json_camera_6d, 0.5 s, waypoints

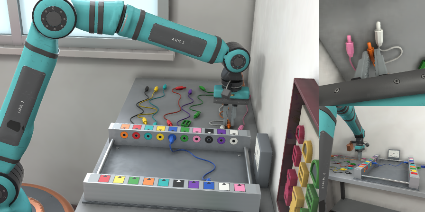R 231 52 1424, -1 91 41, -99 -6 12, 12. Camera 651, 0 -91 -41
{"arm": {"position": [0.231, 0.052, 1.424], "rotation": [-0.130, 0.407, -0.904, -0.992, -0.060, 0.115], "gripper": 0.012}}

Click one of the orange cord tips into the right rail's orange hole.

{"arm": {"position": [0.231, 0.027, 1.407], "rotation": [-0.130, 0.408, -0.904, -0.992, -0.059, 0.116], "gripper": 0.000}}
